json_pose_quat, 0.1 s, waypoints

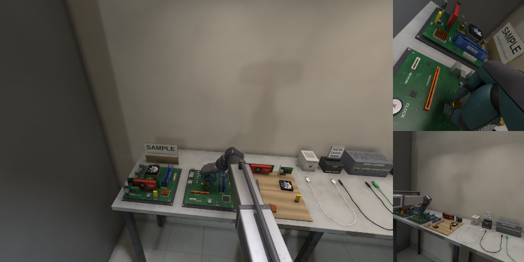R 737 128 46, -2 2 -100, 38 93 1, 0, tips 18 34 122, 17 60 122, 6 34 81, -8 31 74, -18 32 65. Base. Camera 44 173 782, 85 1 -52, 2 -100 0
{"arm": {"position": [0.737, 0.128, 0.046], "rotation": [0.009, -0.193, -0.981, -0.009], "gripper": 0.000, "thumb": [0.018, 0.034, 0.122], "index": [0.017, 0.060, 0.122], "middle": [0.006, 0.034, 0.081], "ring": [-0.008, 0.031, 0.074], "little": [-0.018, 0.032, 0.065]}, "base": [0.000, 0.000, 0.000]}

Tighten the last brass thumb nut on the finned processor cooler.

{"arm": {"position": [0.738, 0.127, 0.046], "rotation": [0.009, -0.193, -0.981, -0.008], "thumb": [0.022, 0.055, 0.114], "index": [0.019, 0.041, 0.115], "middle": [0.007, 0.034, 0.080], "little": [-0.018, 0.032, 0.066]}}
